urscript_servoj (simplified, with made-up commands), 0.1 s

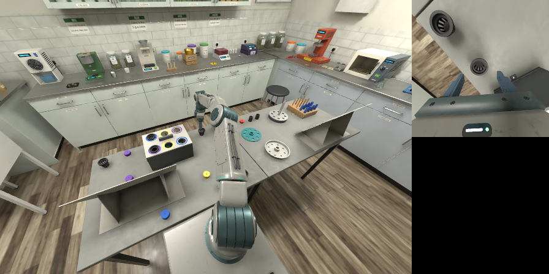R joints 28 69 34 46 -33 72 -64, 735 -192 963, 0 1 -100, -87 49 0, 76. Torso joints 609. Base. Camera -3 115 1623, 64 -30 -71, -42 -91 0
servoj([0.4912, 1.2119, 0.6010, 0.7967, -0.5826, 1.2606, -1.1143])
rq_move(80)
set_torso([0.609])
set_base([0.000, 0.000, 0.0000])

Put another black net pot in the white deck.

servoj([0.4936, 1.2484, 0.5839, 0.7850, -0.5928, 1.2255, -1.1166])
set_base([0.000, 0.000, -0.0002])
